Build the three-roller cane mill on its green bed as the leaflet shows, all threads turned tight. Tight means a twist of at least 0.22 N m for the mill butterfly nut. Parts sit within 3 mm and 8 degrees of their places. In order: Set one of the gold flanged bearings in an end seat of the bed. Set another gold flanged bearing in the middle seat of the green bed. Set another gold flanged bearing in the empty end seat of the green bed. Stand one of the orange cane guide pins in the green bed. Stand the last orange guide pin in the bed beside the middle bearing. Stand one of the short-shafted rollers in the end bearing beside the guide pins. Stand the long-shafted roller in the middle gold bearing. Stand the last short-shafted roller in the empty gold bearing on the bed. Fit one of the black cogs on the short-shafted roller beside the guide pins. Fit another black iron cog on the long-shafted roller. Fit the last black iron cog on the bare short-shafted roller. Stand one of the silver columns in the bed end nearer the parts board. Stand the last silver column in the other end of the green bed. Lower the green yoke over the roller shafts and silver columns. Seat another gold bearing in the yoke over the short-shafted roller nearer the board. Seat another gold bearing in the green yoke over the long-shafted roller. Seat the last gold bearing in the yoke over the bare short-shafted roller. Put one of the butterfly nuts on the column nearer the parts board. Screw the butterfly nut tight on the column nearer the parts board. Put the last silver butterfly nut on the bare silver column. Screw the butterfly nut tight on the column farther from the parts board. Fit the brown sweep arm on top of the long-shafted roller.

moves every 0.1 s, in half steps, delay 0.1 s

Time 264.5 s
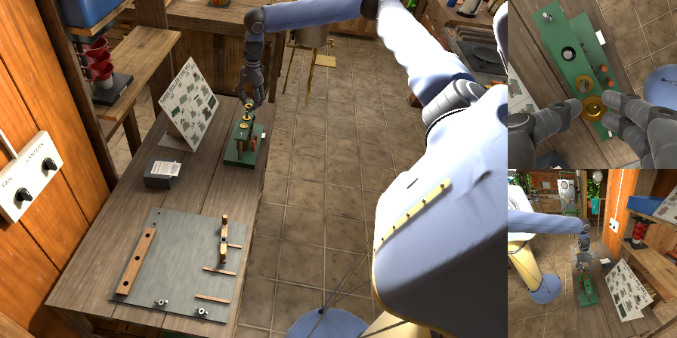C547 R509714550500600497577498437024t500475676i515521678m485523678e614602550

R506522589
R504538558
R502548528
R502542506
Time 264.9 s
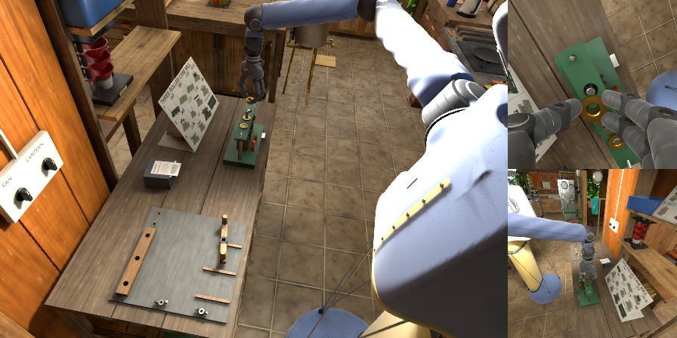C547 R510720567501600496577497436024t500475676i515521678m485523678e613603550

R502528496
R501512494
hold
R502496496
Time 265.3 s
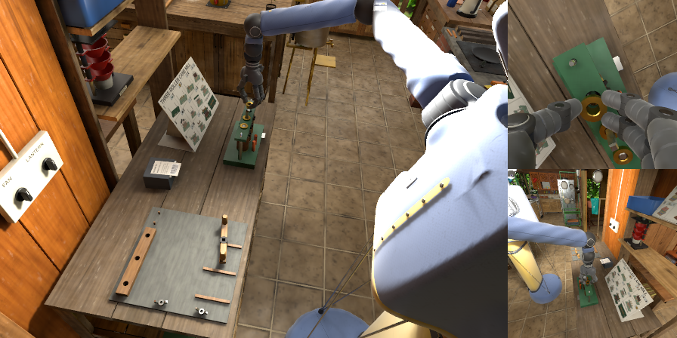C547 R510726567501600497577498436024t500475676i515521678m485523678e612606550

hold
hold
R502500496
R503504493
R503506493
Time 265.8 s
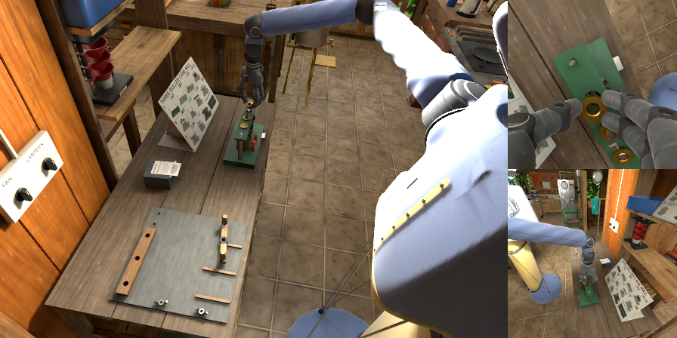C547 R510726567501600497577498436024t500475676i515521678m485523678e612606550

R501504494
R500504497
R500506497
R502506496
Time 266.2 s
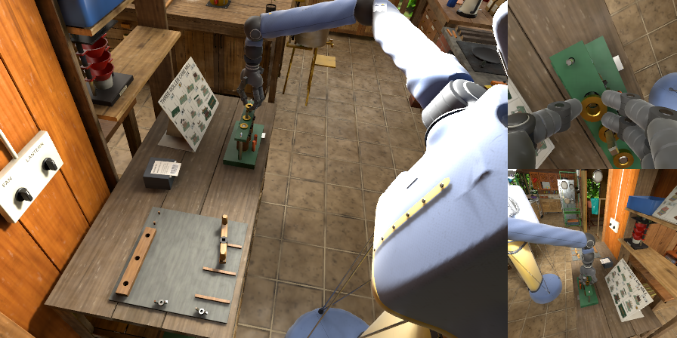C547 R510729567501600497577498436024t500475676i515521678m485523678e611607550

R502504496
R503504498
R503506498
R502506496
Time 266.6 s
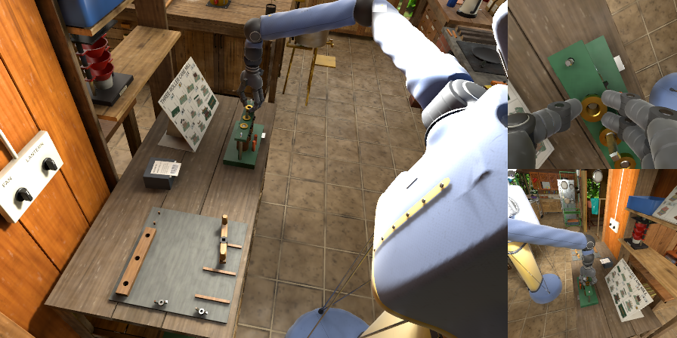C547 R510731567501600497577498436024t500475676i515521678m485523678e611608550

R502506496
hold
hold
R500496497
